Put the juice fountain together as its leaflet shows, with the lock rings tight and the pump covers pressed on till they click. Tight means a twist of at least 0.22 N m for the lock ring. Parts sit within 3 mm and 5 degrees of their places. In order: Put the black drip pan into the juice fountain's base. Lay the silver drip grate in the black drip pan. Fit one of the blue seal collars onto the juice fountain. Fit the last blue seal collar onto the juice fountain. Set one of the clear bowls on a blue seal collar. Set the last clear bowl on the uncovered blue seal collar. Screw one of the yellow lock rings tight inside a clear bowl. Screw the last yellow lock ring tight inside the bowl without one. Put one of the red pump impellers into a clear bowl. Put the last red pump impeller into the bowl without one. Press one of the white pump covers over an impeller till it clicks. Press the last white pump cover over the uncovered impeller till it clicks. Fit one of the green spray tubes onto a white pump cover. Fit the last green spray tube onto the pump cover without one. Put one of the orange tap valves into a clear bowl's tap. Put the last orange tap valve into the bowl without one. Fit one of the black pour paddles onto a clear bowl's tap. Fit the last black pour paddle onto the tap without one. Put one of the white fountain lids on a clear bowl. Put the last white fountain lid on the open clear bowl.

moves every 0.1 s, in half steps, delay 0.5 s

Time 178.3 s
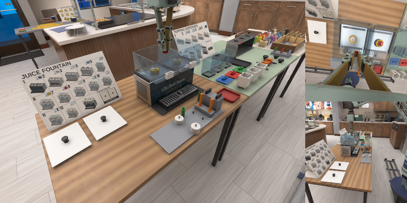C538 R509562438502600499578500562013e575449346

R500510500
hold
hold
hold
R500504500
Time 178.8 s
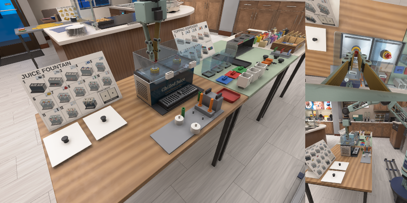C538 R497576444501600499578500562013e565461353

R500508500
R500512500
R501510501
R500510500
R500510500
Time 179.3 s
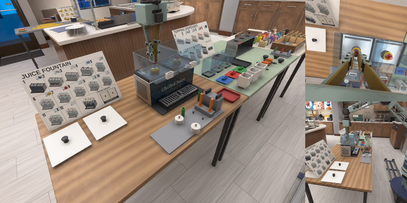C538 R497577444500600500578500562013e566460353

R500510500
R500508500
R500508500
R500510500
R500510500
